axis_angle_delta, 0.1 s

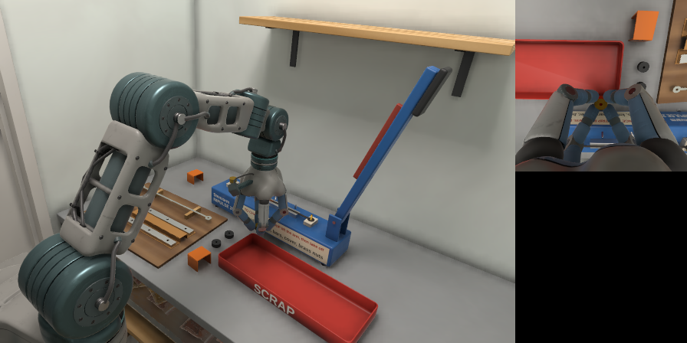R 526 -172 93, 0 -1 -100, 75 66 0, 18, tips 0 -19 156, 19 0 156, 0 18 156, -18 0 156. Base. Camera -69 -572 587, 74 51 -44, 60 -80 6

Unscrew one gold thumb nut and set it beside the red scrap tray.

position: -5.1 -0.3 -1.2; rotation: 0.66 0.74 0.07 0.5; gripper: 0.3; thumb: 0.0 0.5 -0.2; index: -0.7 -0.1 -0.3; middle: 0.0 -0.8 -0.4; ring: 0.9 -0.1 -0.4
base: 0.0 0.0 0.0
